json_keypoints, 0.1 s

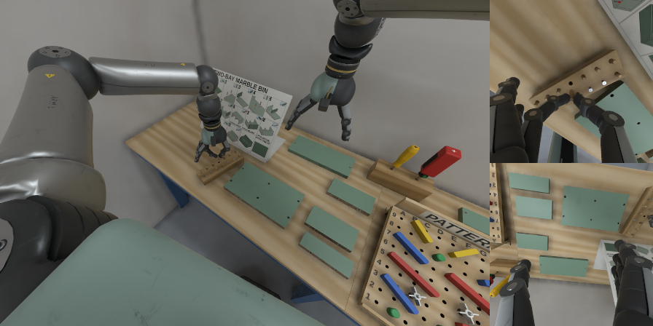R 560 23 315, 0 0 -100, 0 100 0, 126, tips 0 -75 145, 23 74 147, 0 74 147, -23 74 147. L 523 348 87, 0 -1 -100, 48 -87 1, 3, tips 0 12 145, 23 -84 142, 0 -9 146, -23 -84 142. Base. Camera 125 36 633, 57 27 -77, 43 -90 0
{"right": {"points": [560.2, 23.3, 435.2, 559.9, -50.1, 315.4, 559.9, 96.0, 315.0], "thumb": [0.0, -75.3, 145.1], "index": [23.0, 73.6, 146.7], "middle": [0.0, 73.6, 146.7], "ring": [-23.0, 73.6, 146.7]}, "left": {"points": [522.8, 349.0, 206.9, 528.4, 338.3, 87.0, 517.2, 358.4, 86.9], "thumb": [0.0, 11.6, 144.6], "index": [23.0, -84.0, 142.2], "middle": [0.0, -9.2, 146.1], "ring": [-23.0, -84.0, 142.2]}, "base": [0.0, 0.0, 0.000]}

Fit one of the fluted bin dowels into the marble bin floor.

{"right": {"points": [560.0, 22.8, 434.8, 559.8, -50.4, 314.9, 559.9, 95.7, 314.7]}, "left": {"points": [510.7, 328.0, 216.8, 516.1, 318.8, 96.9, 503.7, 334.5, 96.8], "thumb": [0.0, 6.5, 142.0], "index": [23.0, -79.5, 145.0], "middle": [0.0, -0.2, 142.3], "ring": [-23.0, -79.5, 145.0]}}
